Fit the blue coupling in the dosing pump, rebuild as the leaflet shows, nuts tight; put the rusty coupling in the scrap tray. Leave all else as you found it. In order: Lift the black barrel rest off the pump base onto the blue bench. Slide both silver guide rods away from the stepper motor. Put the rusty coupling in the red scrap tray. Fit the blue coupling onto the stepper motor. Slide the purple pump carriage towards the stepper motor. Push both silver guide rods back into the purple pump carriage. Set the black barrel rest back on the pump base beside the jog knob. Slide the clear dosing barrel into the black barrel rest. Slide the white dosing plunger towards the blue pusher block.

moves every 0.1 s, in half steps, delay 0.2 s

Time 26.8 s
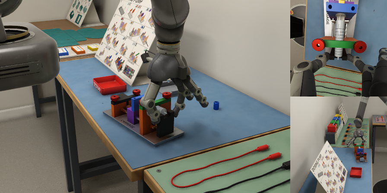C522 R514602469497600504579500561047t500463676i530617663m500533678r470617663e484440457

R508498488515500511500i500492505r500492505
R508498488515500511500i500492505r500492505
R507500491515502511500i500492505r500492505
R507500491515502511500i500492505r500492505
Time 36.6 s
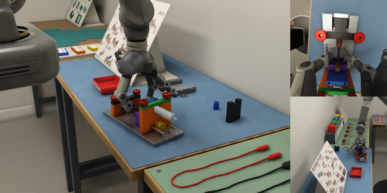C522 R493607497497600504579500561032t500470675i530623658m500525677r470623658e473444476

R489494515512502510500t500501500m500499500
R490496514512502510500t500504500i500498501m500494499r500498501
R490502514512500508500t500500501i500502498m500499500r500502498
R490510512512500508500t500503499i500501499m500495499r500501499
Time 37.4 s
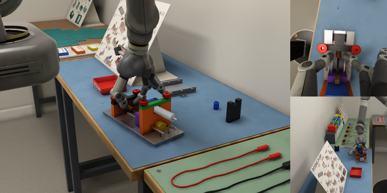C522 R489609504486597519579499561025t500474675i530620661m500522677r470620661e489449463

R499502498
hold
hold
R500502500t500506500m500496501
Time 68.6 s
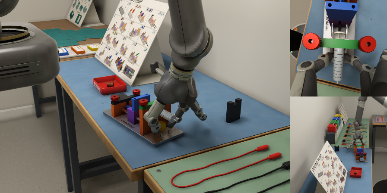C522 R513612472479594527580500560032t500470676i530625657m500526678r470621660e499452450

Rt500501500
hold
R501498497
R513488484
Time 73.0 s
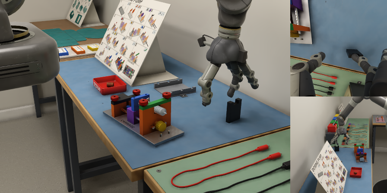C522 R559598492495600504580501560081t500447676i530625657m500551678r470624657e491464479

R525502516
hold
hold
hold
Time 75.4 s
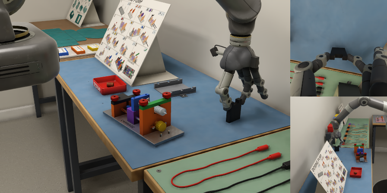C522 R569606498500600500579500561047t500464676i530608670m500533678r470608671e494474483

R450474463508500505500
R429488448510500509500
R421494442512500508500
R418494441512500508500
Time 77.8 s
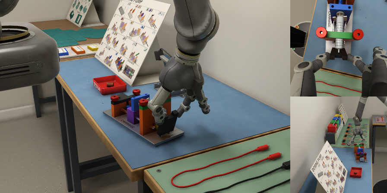C522 R517602466482595526580499560047t500464676i530608671m500534678r470609670e493445447

hold
hold
R497500503497500497500
R494500507491500493500
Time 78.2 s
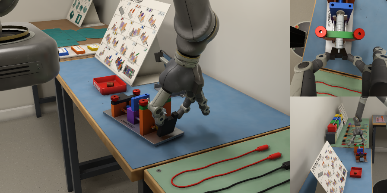C522 R517603466482595526580499560047t500464676i530608671m500534678r470609670e493445447

R493498509486500490500
R493498509486500490500
R493500509488500490500
R493500509488500490500
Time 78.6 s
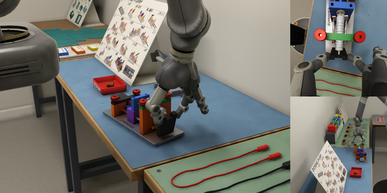C522 R516602467488598518580499560047t500464676i530608671m500534678r470609670e488443454

R495500508486500490500
R495500508488500490500
R495502508491500493500
R496502506492500495500
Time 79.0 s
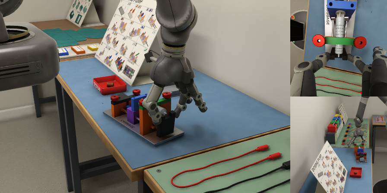C522 R515603469495600508580499560046t500464676i530608671m500534678r470609670e482442462

R497504503493500494500
R497504503494500496500
hold
hold
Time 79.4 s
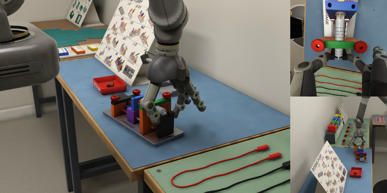C522 R514603470499600503580499560046t500464676i530608671m500534678r470609670e479442467

hold
R500500500t500508498m500486496r500499500
Rt500503499m500495499r500499500
Rt500499500m500501500r500501500
Rt500498500m500502500
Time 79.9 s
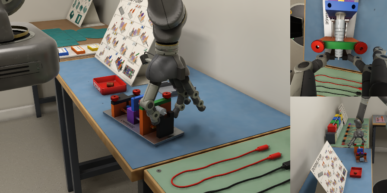C522 R514603470499600503580499560047t500464676i530608671m500534678r470607671e478442468

Rt500497500m500503500
R500500500t500496500m500504500
Rt500490500i500508494m500510500r500508495
R500492500t500507500i500517486m500493500r500516487
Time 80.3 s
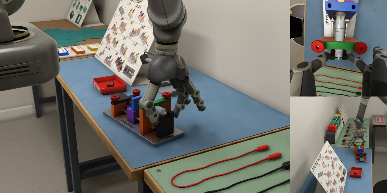C522 R514603470499600503580499560052t500461676i530608671m500536678r470609670e479442468

R500476500t500502500i500516487m500497500
R498460501497500499500t500507499i500507494m500490499r500506495
R499454503t500504500i500504497m500496500r500504497e450476515
R498454505496500500500t500505500m500495500e447478513
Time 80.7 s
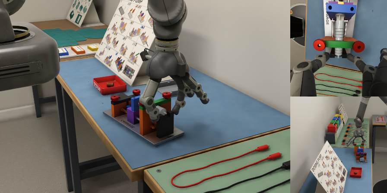C522 R514598470500600502580499560050t500462676i530623659m500535678r470623658e474439468

R493456511495500498500t500504500m500496500e445478514
R487460518494500496500t500505500m500496500e442480517
R480470527492498495500t500505500m500496500e439488525
R476478533489500493500e437496532
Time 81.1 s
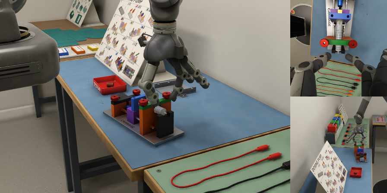C522 R512588472502600499580499560040t500466676i530625657m500529678r470625657e462434471

R472488538488500492500m500495499r500499501
R472498538488500492500m500499500r500499500
R471510537486500492500t500503499m500496499
R475520535489500493500t500501500m500501501r500501499
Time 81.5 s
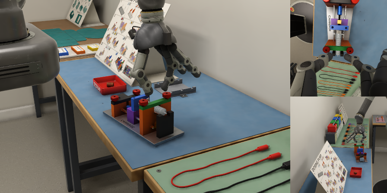C522 R507585480507599491580499560032t500470676i530625657m500525677r470624658e448434478

R479530529492498495500r500503497
R486538518494500496500r500503497
R493544509497500497500r500505496
R497544503
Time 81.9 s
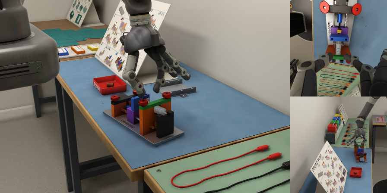C522 R502592486512598484580500560031t500471675i530625657m500526678r470620661e441441489

R500542500r500505496
R500534500r500504497
R500516500r500502498
hold
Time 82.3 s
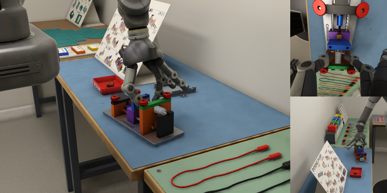C522 R502600486512598483580500560032t500471675i530625657m500526678r470624658e444445493

hold
R500500500
Rt500504500m500495500
R502500499r500502498
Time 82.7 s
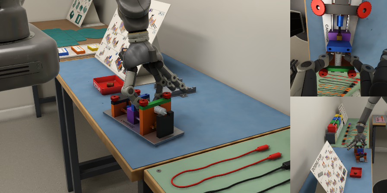C522 R502601487512598484580500560032t500471675i530625657m500526678r470623659e446447494

Rt500504501m500494500
Rt500504501m500496500
Rt500504500
Rt500503499m500496499r500502498
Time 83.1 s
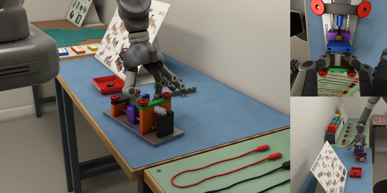C522 R502601486512598484580500560022t500475676i530625657m500520678r470622659e446447494

Rt500505498i500496503m500491497r500499501
Ri500492507r500495504
R501500497497500499500r500493506
R502500495494500496500i500492506r500493505
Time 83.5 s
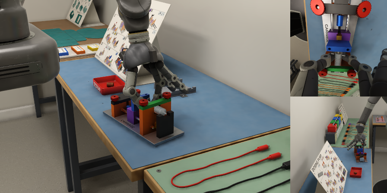C522 R502601486512598484580500560018t500477676i530621660m500518678r470620661e446447494

R504500494491500493500i500493505r500493505
R504500494490500491500i500495504r500494504
R503500492491500493500i500493505r500494504
R505500492491500493500i500494504r500494504
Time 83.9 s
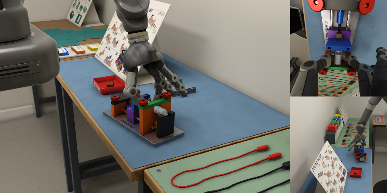C522 R503601485517596478580500560018t500477676i530613667m500518678r470611668e440450498

R506500493491500493500i500498501r500495503
Ri500499500
Ri500498501r500498501
Ri500496502r500498501
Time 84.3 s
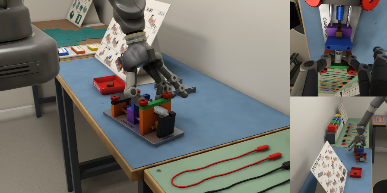C522 R504601485521594473580500560017t500478676i530608670m500518678r470605672e435454502

Ri500496502r500498501
Rt500502499i500498501m500495498r500499500
Rt500501500i500502499m500499500r500501500
R500498496t500499500i500503498m500501500
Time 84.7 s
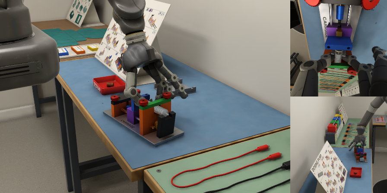C522 R504601484521594473580500560018t500477676i530604672m500518678r470603673e434454502

R500498496t500497500m500503500
R499500498503500501500t500496500m500504500
R495500504507500506500t500493500i500504498m500507500r500503498
R495498508510500509500t500488500i500511493m500513500r500509493
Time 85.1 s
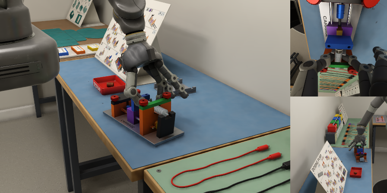C522 R504601484521594473580499560023t500475676i530606670m500521678r470605672e435453502

R495498508512500510500t500491500i500513491r500510493
R493498509515500511500t500494500i500512491r500512491
R491498510515500511500i500508493r500512491
R493498509514500510500i500505496r500509492
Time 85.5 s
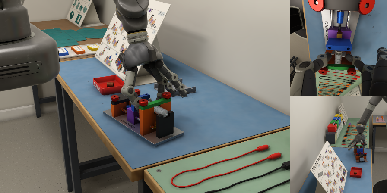C522 R502601486515597480580500560043t500466676i530617663m500532678r470613666e442449497

R493498509512500508500t500499500i500502498
R495498508509500507500i500505496r500502498
R497498503506502504500r500503497
R500498500i500502498r500503497
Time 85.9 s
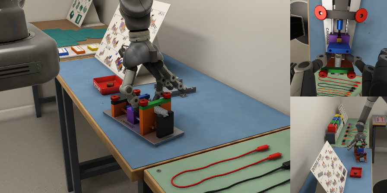C522 R500600488508599490580500560047t500464676i530622660m500534678r470620661e451443489

Rr500505496
Rr500503497
Rt500507500m500493500r500505495
R501500502501500502500t500512500m500488500
Rt500512500m500488500
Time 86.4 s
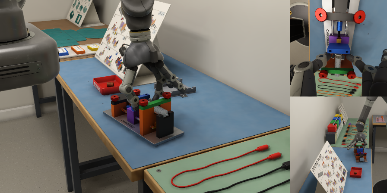C522 R500600488507599491580500560047t500464676i530624657m500534678r470620661e454442487

Rt500500499m500498499
R499500498t500502498i500497503m500493497r500503497
Ri500493506m500491496r500499501
R501500497497500499500t500506498i500493506m500491497r500496503
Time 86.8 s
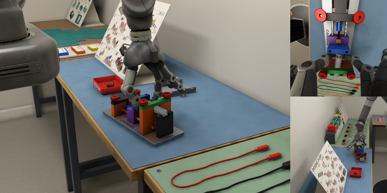C522 R500600489506599492580500560036t500470677i530624657m500529680r470619662e454442487

R504500494493500494500t500506499i500492506m500492498r500495503
R505502492490500491500i500492506r500496503
R505502492486500490500i500492506r500499501
R507500489486500490500i500492505
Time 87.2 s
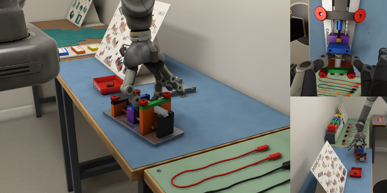C522 R501600488509599489580500560036t500469676i530616664m500528678r470611668e450444490

R509500490485498489500
R508500488485500489500
R507500491488500490500i500495503r500499500
R506500493491500493500i500494503r500499500
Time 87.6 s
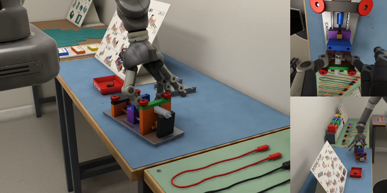C522 R503601485515597479580500560036t500469676i530607670m500528678r470611668e442448496

hold
R500502500r500495503
R499506503503500501500i500499501r500493504
R497506503507500506500
